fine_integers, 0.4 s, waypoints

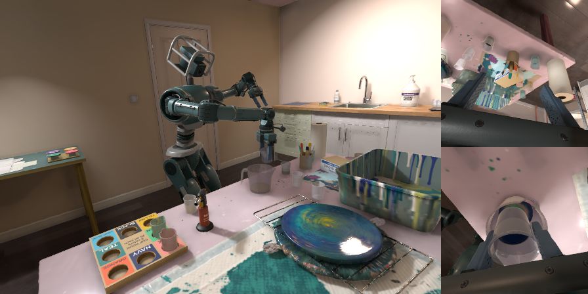R 511 -165 178, -4 -3 -100, 70 -71 -1, 55. L 408 246 389, 49 -13 -86, 26 97 0, 87. Base. Camera 742 -1252 539, -39 88 -26, 92 38 -7
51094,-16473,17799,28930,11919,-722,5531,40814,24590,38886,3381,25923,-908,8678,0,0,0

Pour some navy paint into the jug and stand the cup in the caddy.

51055,-15808,17398,29978,12356,5334,4845,40801,24580,38895,3381,25922,-902,8678,12,11,0
